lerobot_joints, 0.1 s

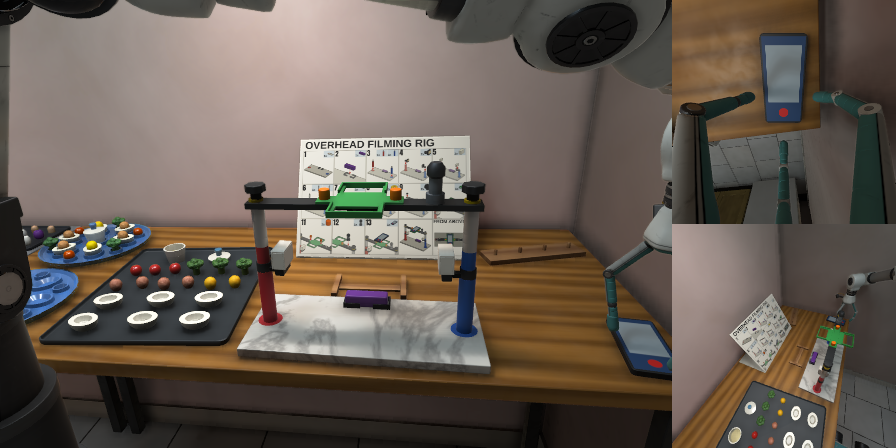R joints 35 83 -78 36 -57 62 -107, 271 -831 846, -3 1 -100, -63 -78 1, 99, tips 0 -56 200, 49 28 200, -49 28 199. Torso joints 472. Base. Camera -321 -452 1253, 92 14 -35, 14 -99 -5
{"j1.pos": 34.9, "j2.pos": 82.8, "j3.pos": -78.2, "j4.pos": 35.6, "j5.pos": -57.4, "j6.pos": 62.3, "j7.pos": -107.4, "grip.pos": 57, "thumb_x.pos": 0.0, "thumb_y.pos": -56.3, "thumb_z.pos": 199.7, "index_x.pos": 48.7, "index_y.pos": 27.7, "index_z.pos": 199.6, "middle_x.pos": -48.8, "middle_y.pos": 27.8, "middle_z.pos": 199.4, "t1.pos": 472.2, "forward.pos": 0.0, "left.pos": 0.0, "turn_left.pos": 0.0}

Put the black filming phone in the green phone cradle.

{"j1.pos": 34.8, "j2.pos": 82.7, "j3.pos": -78.2, "j4.pos": 35.7, "j5.pos": -57.5, "j6.pos": 62.2, "j7.pos": -107.4, "grip.pos": 57, "thumb_x.pos": 0.0, "thumb_y.pos": -56.5, "thumb_z.pos": 199.7, "index_x.pos": 49.0, "index_y.pos": 27.8, "index_z.pos": 199.6, "middle_x.pos": -49.1, "middle_y.pos": 27.9, "middle_z.pos": 199.4, "t1.pos": 472.2, "forward.pos": 0.1, "left.pos": 0.0, "turn_left.pos": 0.0}
